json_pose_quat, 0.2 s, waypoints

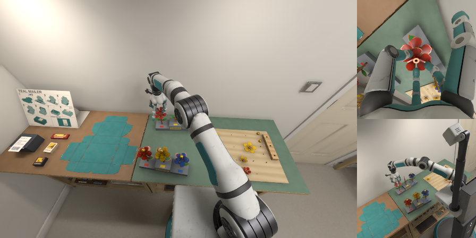R 684 372 202, 0 0 -100, 6 -100 0, 38, tips 0 -27 146, 98 -32 140, 16 22 146, -17 22 146, -98 -32 141. Base. Camera 21 195 894, 64 4 -76, 7 -100 0
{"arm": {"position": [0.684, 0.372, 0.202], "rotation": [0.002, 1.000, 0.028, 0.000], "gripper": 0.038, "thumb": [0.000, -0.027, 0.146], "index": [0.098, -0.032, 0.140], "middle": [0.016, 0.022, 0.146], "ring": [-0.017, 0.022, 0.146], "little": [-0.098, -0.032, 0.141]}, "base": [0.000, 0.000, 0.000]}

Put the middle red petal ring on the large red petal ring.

{"arm": {"position": [0.684, 0.372, 0.197], "gripper": 0.024, "thumb": [0.000, -0.024, 0.145], "middle": [0.014, 0.019, 0.145], "ring": [-0.015, 0.020, 0.145], "little": [-0.098, -0.032, 0.140]}}
